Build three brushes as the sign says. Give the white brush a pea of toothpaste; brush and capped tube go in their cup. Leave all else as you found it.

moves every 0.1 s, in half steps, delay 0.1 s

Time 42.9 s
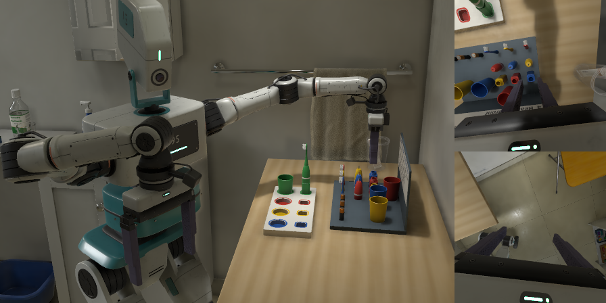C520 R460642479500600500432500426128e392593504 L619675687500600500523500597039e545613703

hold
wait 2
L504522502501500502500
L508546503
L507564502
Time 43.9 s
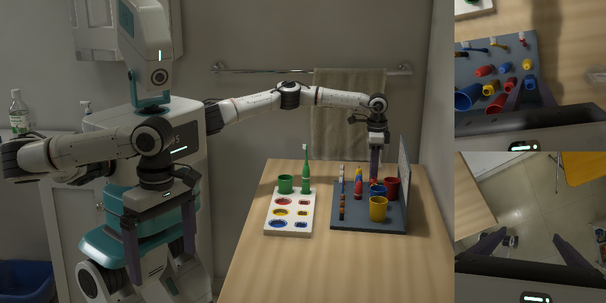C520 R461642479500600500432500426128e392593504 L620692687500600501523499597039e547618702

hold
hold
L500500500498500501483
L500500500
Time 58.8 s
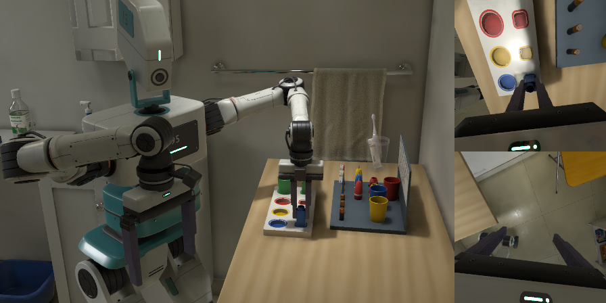C520 R461643479500600500432500426128e392593504 L547691618500600495598499479026e549613695

L500510500
L500510500
L500510500
L500510500
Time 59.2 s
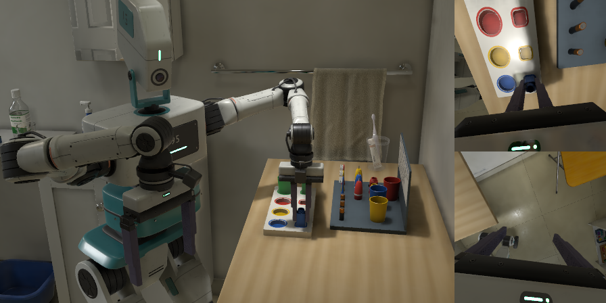C520 R460643479500600500432500426128e392593504 L547693618500600494598499479026e549614696

L500506500
hold
hold
L501506502
L501510502
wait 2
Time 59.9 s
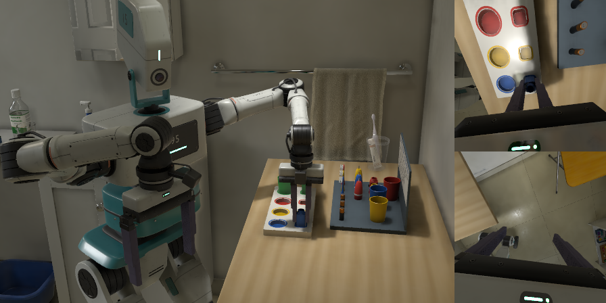C520 R460642479500600500432500426128e392593504 L547694618500600494598499479026e549614696

L500502500
L500492500
L500482500
L500480500e497486503
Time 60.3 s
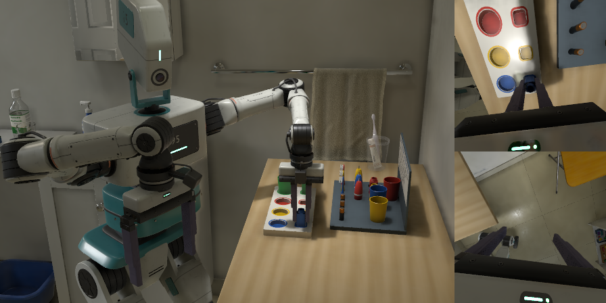C520 R461643479500600500432500426128e392593504 L547693618500600494598499479026e549614696

L500486500e498492501
Le500498500
hold
hold
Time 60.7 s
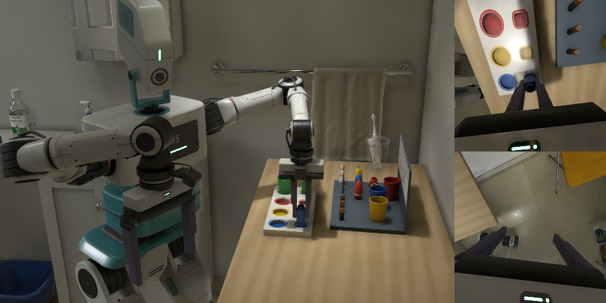C520 R461642479500600500432500426128e392593504 L547690618500600494598499479026e549612696

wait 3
L500502500
L500506500
L500508500
L500508500
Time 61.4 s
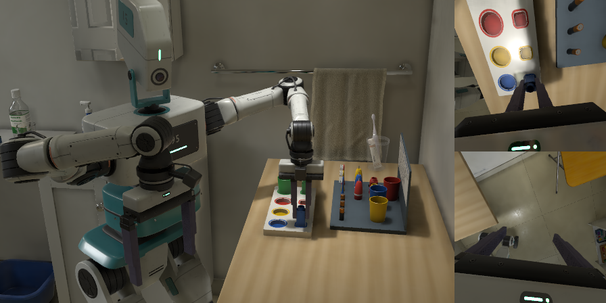C520 R461643479500600500432500426128e392593504 L547691618500600494598499479026e549613696

L500510500
L500510500
L500510500
L500510500
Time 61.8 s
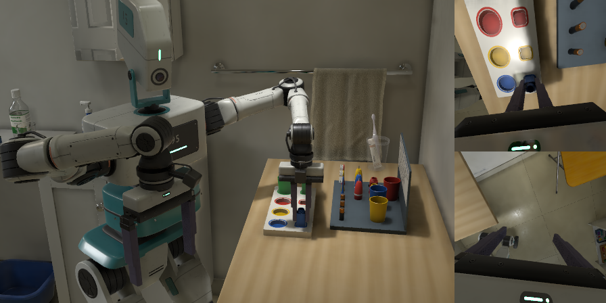C520 R461643479500600500432500426128e392593504 L547693618500600494598499479026e549613696

L500506500
L500504500
hold
hold
L500506500
L500508500
L500510500
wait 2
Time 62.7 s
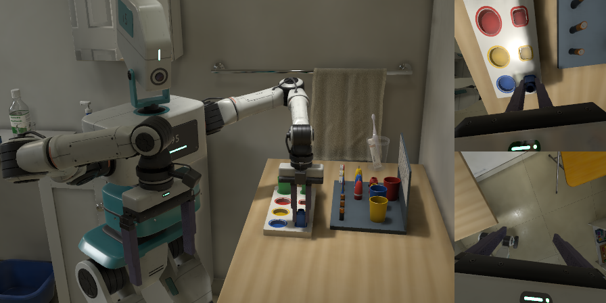C520 R460642479500600500432500426128e392593504 L547694618500600494598499479026e549613695

L500500500
L500490500
L500482500
L500480500
L500488500
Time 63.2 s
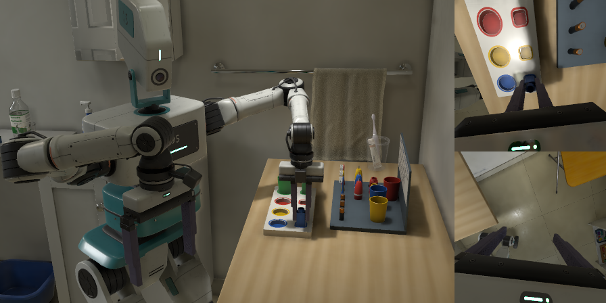C520 R461643479500600500432500426128e392593504 L547692618500600494598499479026e549613696

L500494500
hold
hold
hold
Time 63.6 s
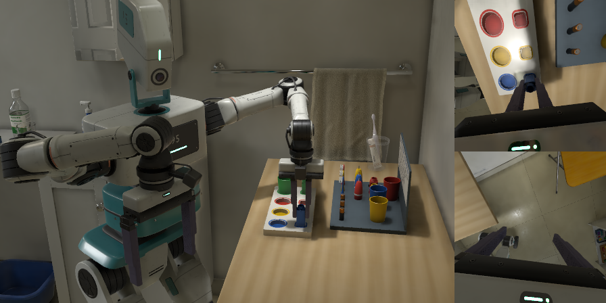C520 R461642479500600500432500426128e392593504 L547690618500600494598499479026e549613696

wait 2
L500502500
L500506500503500500500
L499510498506500500500
L499510498
L500510500
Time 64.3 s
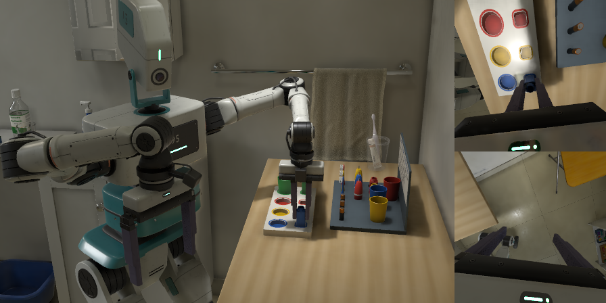C520 R461643479500600500432500426128e392593504 L547691617500600497598500479026e549612694

L500510500
L500508500
L500504500
hold
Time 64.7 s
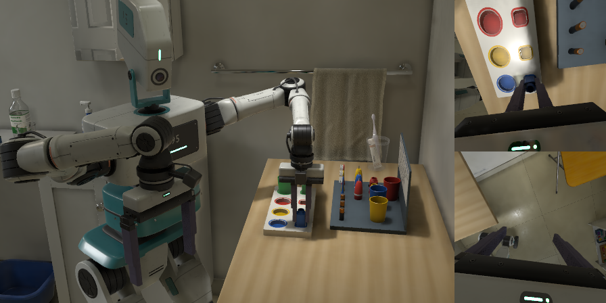C520 R461643479500600500432500426128e392593504 L547693617500600497598500479026e550613694

hold
L500500500500500500512
hold
hold
hold
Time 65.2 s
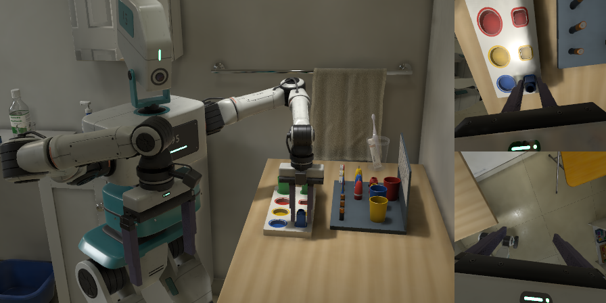C520 R461643479500600500432500426128e392593504 L547693617500600497598500479038e550613694

hold
hold
L500474500
L500444500
L501416502e491472508
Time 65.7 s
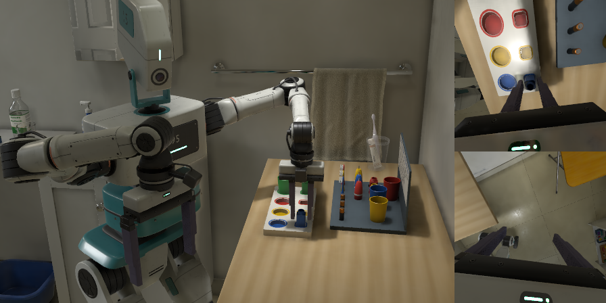C520 R461643479500600500432500426128e392593504 L547689617500600496598500479038e550612694

L505402506500496500500e489470509
L527414522501482502500e487484522
L554440544501466502500e483500533
L572470559501454502500
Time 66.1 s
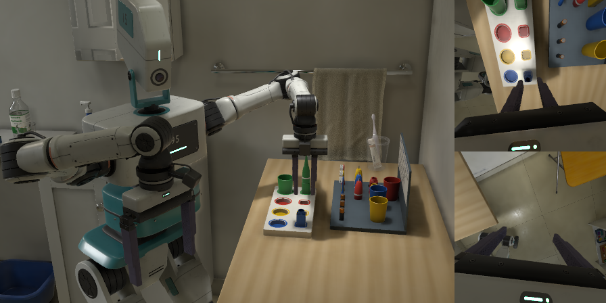C520 R460643479500600500432500426128e392593504 L551670621500600496599500489038e547608697

L585492567503448503500
L587502570503446503500
L587504570503444500500
L587504570504444499500
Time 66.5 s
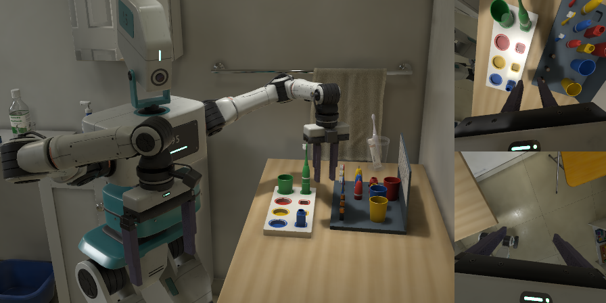C520 R461643479500600500432500426128e392593504 L569668636499600496596502528038e543613706

L590504570504444499500
L590504570503444500500
L589502569502444499500e498496501
L589502569503444497500
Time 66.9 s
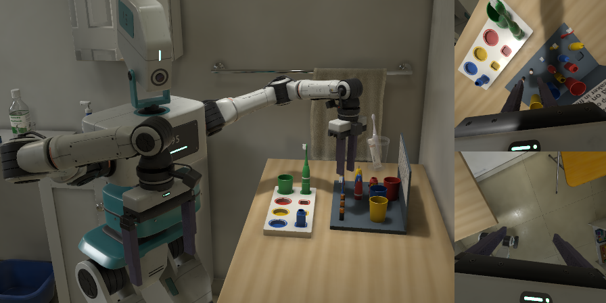C520 R461642479500600500432500426128e392593504 L589669651498600498575503566038e542616709

L589502569503444497500
L590506570503446497500
L587508567503448497500
L567518550503458497500
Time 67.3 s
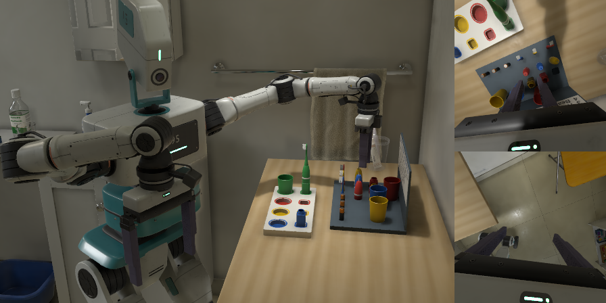C520 R461643479500600500432500426128e392593504 L608669667499600498541502591038e543614706

L547528533503472497500
L527526519502486499500
L512520505502494499500
L503512500
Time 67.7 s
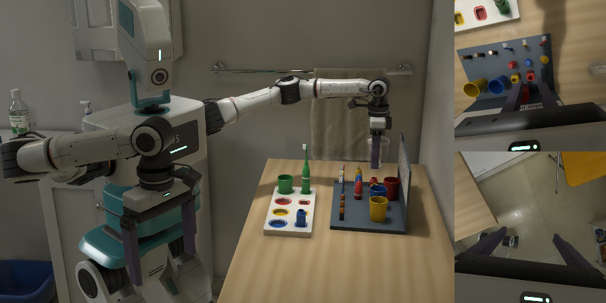C520 R461643479500600500432500426128e392593504 L616674674499600499523501597038e547613701

L502504499
hold
hold
L500500500
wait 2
L500522500
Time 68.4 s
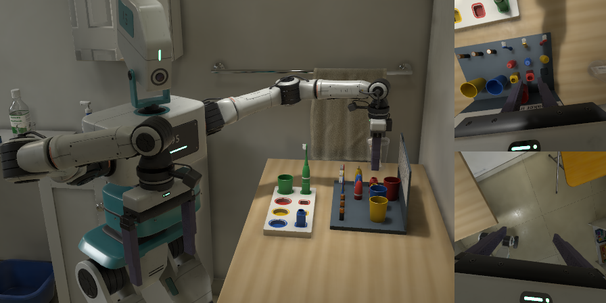C520 R461643479500600500432500426128e392593504 L617675674500600500523500597038e547614700

L500546500
L500562500
L500568500e498508501
L500560500e500508500
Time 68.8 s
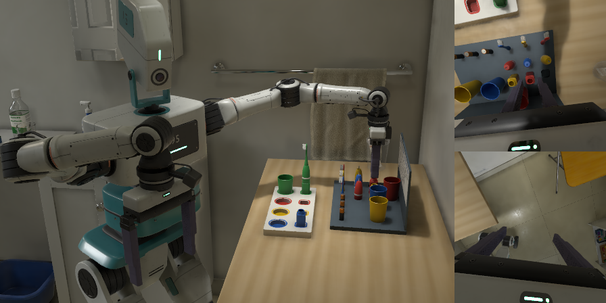C520 R461643479500600500432500426128e392593504 L617684673500600500523500597038e547616701

L500542500
L498522501
L500506500
hold
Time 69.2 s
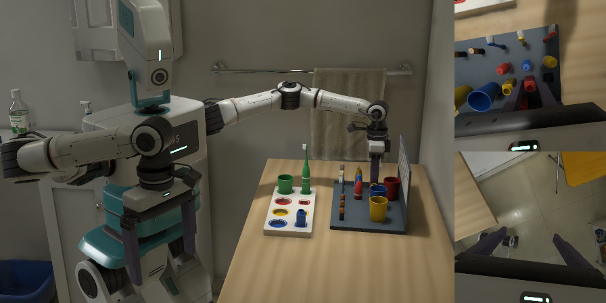C520 R461642479500600500432500426128e392593504 L617694674500600500523500597038e547618701

L500500500500500500483
hold
hold
hold
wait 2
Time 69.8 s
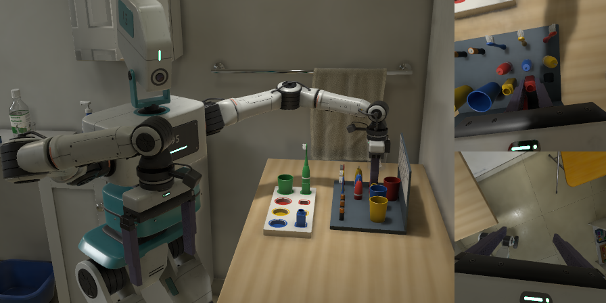C520 R461643479500600500432500426128e392593504 L617694674500600500523500597026e547618701

hold
L500500500500500500493
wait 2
L500472500
L497442500500502500500
L489414496500508500500
L476402494502516499500
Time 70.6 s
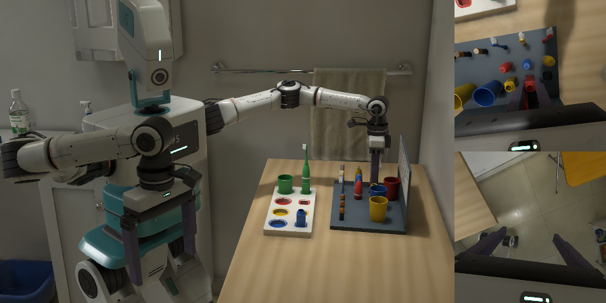C520 R461643479500600500432500426128e392593504 L616688673500600500524500597026e547616702

L451414487502534499500
L426438479501554502500
L408468474500566503500
L400492473500572503500
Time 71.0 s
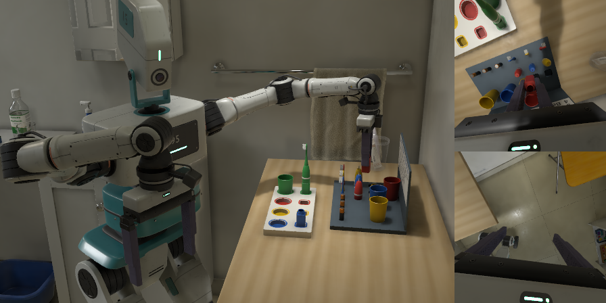C520 R460643479500600500432500426128e392593504 L606669670501600500548499588026e542615709

L397502470500574503500
L396506468500574503500
L397520470501574504500
L397536470501574504500
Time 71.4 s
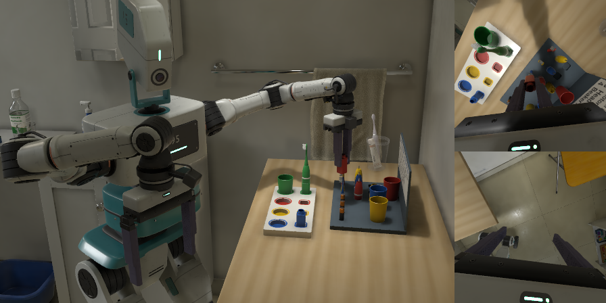C520 R461643479500600500432500426128e392593504 L584668664502600500587498550026e535622718

L399550471500572503500
L404556472498568504500e475532519
L425554478498552504500
L449550484500536503500
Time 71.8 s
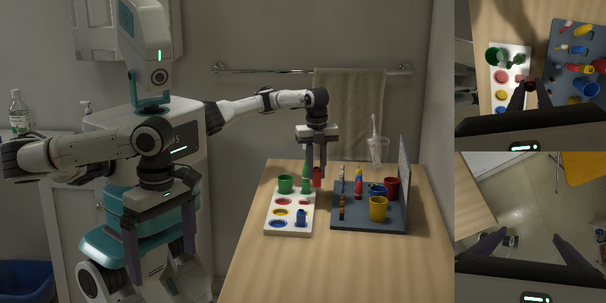C520 R460643479500600500432500426128e392594504 L563678658501600500600499498026e529629723

L469538492500520503500
L486524496498508501500
L496512498498504501500
hold
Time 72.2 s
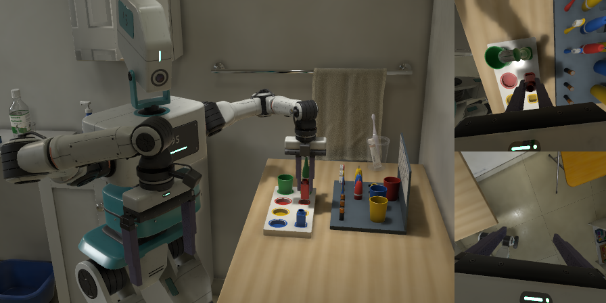C520 R461642479500600500432500426128e392594505 L555686656500600500598500480026e527631725

L500502500
hold
hold
hold
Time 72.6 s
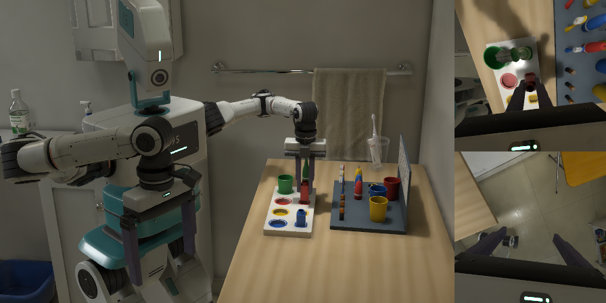C520 R461643479500600500432500426128e392594504 L555687656500600500598500479026e527631725

hold
L499502498
L499506498
L497508500
L499510498
L500510500
